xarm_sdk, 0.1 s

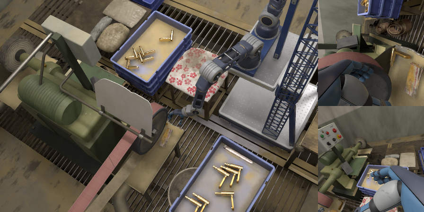R 549 -30 1095, -14 88 -45, 96 1 -28, 81, tips 13 -10 103, 18 89 104, 3 90 105, -11 90 102. L 440 660 578, 7 54 -84, -100 7 -3, 64, tips 13 -1 104, 18 -77 106, 3 -77 105, -10 -78 102. Camera -182 1349 2620, 34 -31 -89, -83 -55 -12
right.set_servo_cartesian([548.7, -29.8, 1095.1, -147.8, -57.9, 62.6])
right.set_gripper_position(850)
right.move_thumb(12.5, -10.3, 103.3)
right.move_index(17.8, 89.0, 104.3)
right.move_middle(3.3, 89.6, 105.3)
right.move_ring(-10.6, 89.9, 102.2)
left.set_servo_cartesian([439.9, 660.0, 577.7, -177.7, 33.0, -92.7])
left.set_gripper_position(674)
left.move_thumb(12.6, -0.8, 104.4)
left.move_index(17.7, -77.2, 105.6)
left.move_middle(3.4, -77.4, 105.1)
left.move_ring(-10.3, -78.1, 102.5)

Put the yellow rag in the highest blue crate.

right.set_servo_cartesian([548.0, -29.9, 1076.3, -147.8, -57.9, 62.6])
left.set_servo_cartesian([440.5, 660.3, 558.7, -177.7, 33.0, -92.7])
left.set_gripper_position(673)
left.move_thumb(12.6, -1.1, 104.5)
left.move_index(17.7, -77.4, 105.6)
left.move_middle(3.4, -78.1, 105.1)
left.move_ring(-10.8, -78.4, 102.6)
